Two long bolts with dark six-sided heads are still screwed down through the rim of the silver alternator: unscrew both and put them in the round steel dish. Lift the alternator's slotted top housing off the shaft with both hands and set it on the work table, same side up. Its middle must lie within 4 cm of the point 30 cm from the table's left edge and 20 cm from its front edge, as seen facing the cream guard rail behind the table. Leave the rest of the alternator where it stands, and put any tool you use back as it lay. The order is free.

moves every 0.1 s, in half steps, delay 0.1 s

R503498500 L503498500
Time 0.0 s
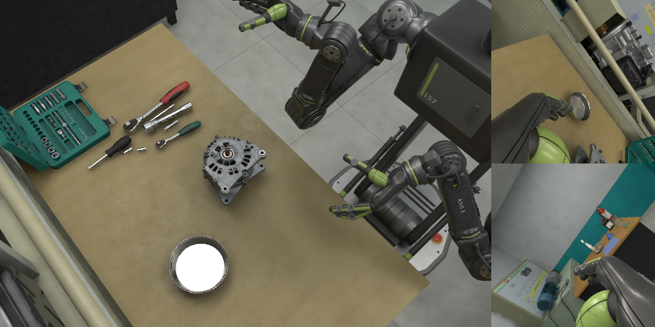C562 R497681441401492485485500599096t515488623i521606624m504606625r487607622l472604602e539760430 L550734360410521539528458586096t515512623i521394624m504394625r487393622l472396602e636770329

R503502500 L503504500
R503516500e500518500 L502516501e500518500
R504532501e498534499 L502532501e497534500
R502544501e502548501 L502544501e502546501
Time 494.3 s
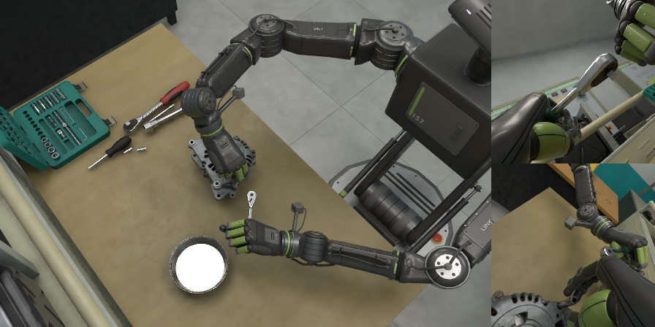C562 R491768390500600502544502410017t515531624i524564625m506564624r490540558l478541553e515728475 L482764342406534498534594492000t526433606i521456562m505460564r490464559l482467550e607755319

R507496498496596499500r500500503
R507496498496588502500r500500502l500500503
R507496498497584500500r500500502l500500502
R506496499498586499500r500500502
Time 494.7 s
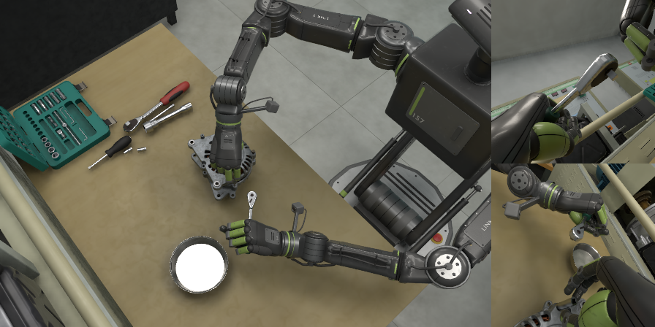C562 R492769389500600501477501403019t515530624i524565625m506564625r490540563l478540558e519726484 L482764341406534498534594492000t526433606i521456562m505460564r490464559l482467550e607755319

R503496500498588499500r500500502
R504498498497592500500r500500502
R504498498497598500500
R503498497498604499500
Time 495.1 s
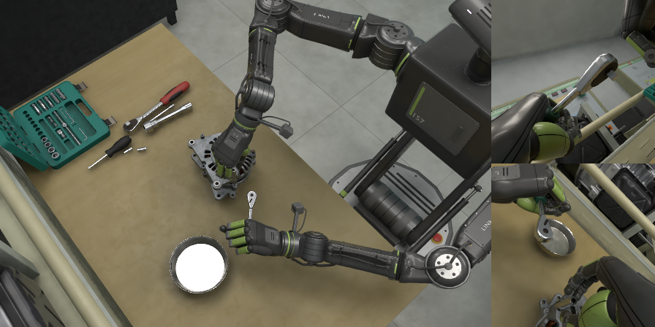C562 R492769390500600500421500438019t515530624i524565625m506564625r490540565l478539559e517725480 L482764342406534498534594492000t526433606i521456562m505460564r490464559l482467550e606755319

R501498498500606497500e480486411
R501498498501606498500
R503496500500602500500e489486403
R503498500502568501500
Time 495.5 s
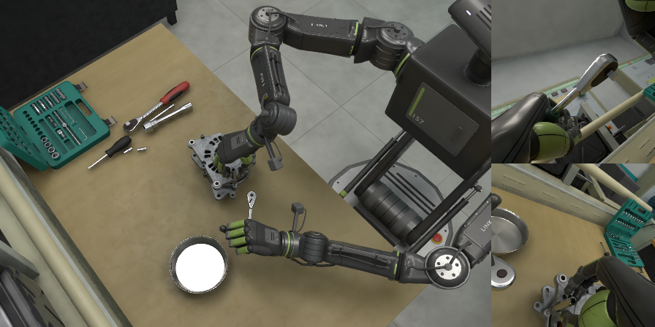C562 R492769389500600499401500511019t515530624i524565625m506564625r490540566l478539559e513723461 L482764342406534498534594492000t526433606i521456562m505460564r490464559l482467550e607755319

R503498500503528500500
R503500503
hold
hold
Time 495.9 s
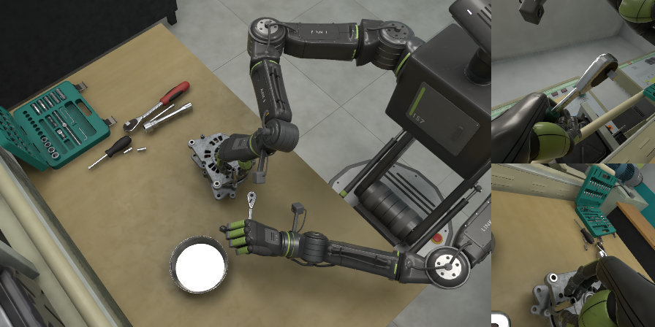C562 R492769389500600500405500532019t515530624i524565625m506564625r490540566l478539559e513723458 L482764342406534498534594492000t526433606i521456562m505460564r490464559l482467550e606755319

hold
Rt500503501i500497501m500495500
hold
Rt500504500i500495500m500495500
Rt500505500i500494500m500496500
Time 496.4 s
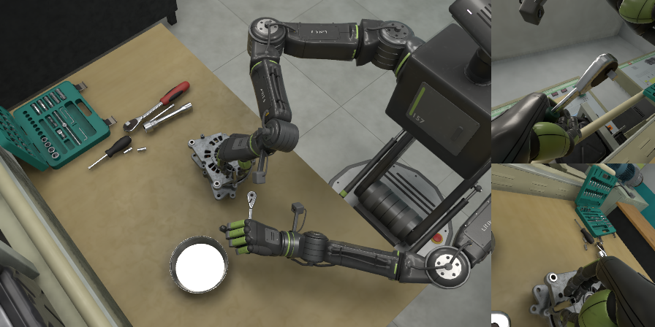C562 R492769389500600501405500532014t515532625i524562626m506560625r490540566l478539559e513722458 L482764341406534498534594492000t526433606i521456562m505460564r490464559l482467550e606755319

Rt501504499i499497499m500498499
Rt500503500i500497500m500498500
Rt500503499i500497499m500498499
Rt501507498i499495499m500496499r500501498l501500498
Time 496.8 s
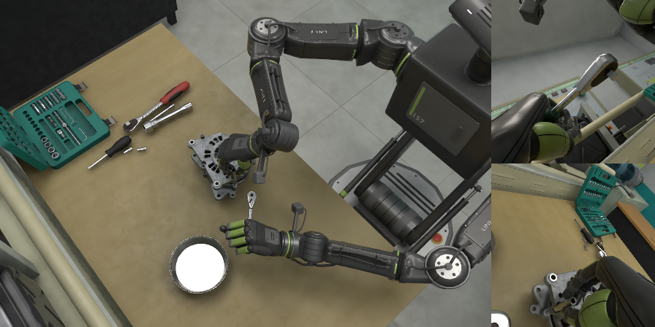C562 R492769389500600501405500531006t515536624i524558626m506557625r490540566l478539559e513722458 L482764341406534498534594492000t526433606i521456562m505460564r490464559l482467550e606755319

R503496500500480500500t501504498i499497499m500498499r500500497
R503496500500438500500t501504498m500498499r500500497l501500497e504498558
R504496501502406501500t500505499i500497499m500498499r500500497
R505496504502394501500t500507498i499496498m500498499r500500497l500500498
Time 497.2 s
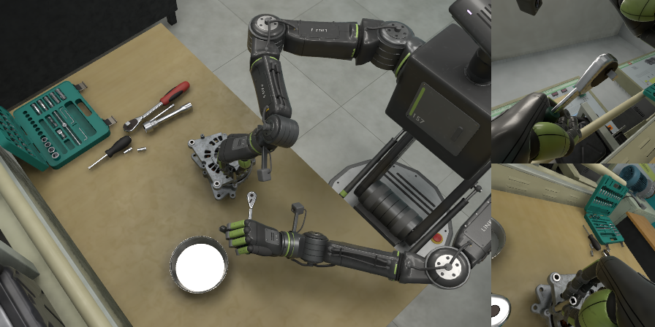C562 R492769389500600501400500503004t516537623i524557625m506555624r490540563l479540556e514722468 L482764341406534498534594492000t526433606i521456562m505460564r490464559l482467550e606755319

R504496501500392503500t499508498i499495498m500498499r500500497l500500498e520508589
R503496500499396502500t499509497i499494498m500497499r500500497l500501498
R503496500500400500500l500501498
R501498498500406500500t500509497r500501498l500501498
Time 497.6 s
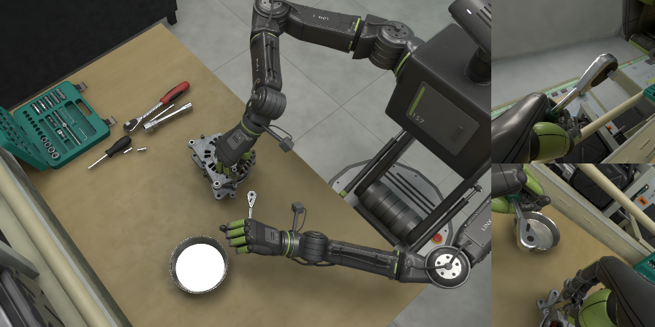C562 R492769390500600501427501432003t515538624i524556625m507555625r490540559l479540554e518724483 L482764342406534498534594492000t526433606i521456562m505460564r490464559l482467550e607755319

R501498498499412502500t501509497m499495498r500501498l500501498
R500498500499416502500
R499496502500416500500
R500498500502412501500t502509497r499501499l500501499
